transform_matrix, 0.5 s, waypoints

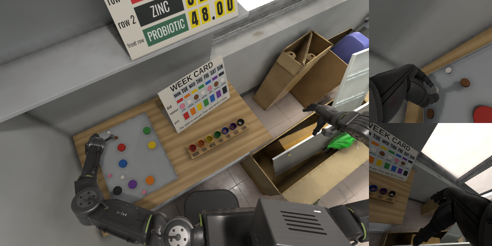R 419 -313 372, 0 0 -100, 100 0 0, 81, tips 13 -10 103, 18 89 104, 3 90 105, -11 90 102, -24 88 86. L 490 645 61, 0 1 -100, -72 -70 0, 8, tips 13 -25 104, 14 -54 105, 5 -37 56, -8 -34 51, -18 -33 46. Base. Camera 174 173 1009, 39 0 -92, -6 -100 -3
right matrix: 0.001 1.000 -0.003 0.419 1.000 -0.001 -0.001 -0.313 -0.001 -0.003 -1.000 0.372; gripper: 0.081; thumb: 0.013 -0.010 0.103; index: 0.018 0.089 0.104; middle: 0.003 0.090 0.105; ring: -0.011 0.090 0.102; little: -0.024 0.088 0.086
left matrix: 0.697 -0.717 -0.004 0.490 -0.717 -0.697 0.006 0.645 -0.008 -0.001 -1.000 0.061; gripper: 0.008; thumb: 0.013 -0.025 0.104; index: 0.014 -0.054 0.105; middle: 0.005 -0.037 0.056; ring: -0.008 -0.034 0.051; little: -0.018 -0.033 0.046
base: 0.000 0.000 0.000

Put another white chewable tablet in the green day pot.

right matrix: 0.001 1.000 -0.003 0.419 1.000 -0.001 0.001 -0.313 0.001 -0.003 -1.000 0.372
left matrix: 0.511 -0.860 -0.004 0.481 -0.860 -0.511 0.002 0.500 -0.004 0.003 -1.000 0.069; gripper: 0.000; thumb: 0.014 -0.035 0.101; index: 0.015 -0.045 0.102; middle: 0.005 -0.037 0.053; ring: -0.008 -0.035 0.048; little: -0.018 -0.034 0.044
